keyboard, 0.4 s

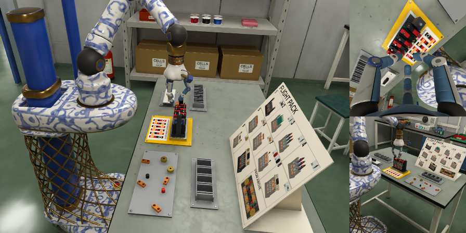R 20 507 958, 1 100 0, -100 1 -8, 28, tips 0 -22 147, 19 11 147, -19 11 147. Base. Camera 658, 2 53 85, 100 -4 0

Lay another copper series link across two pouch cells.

> a38 f17 s85 q27 z3
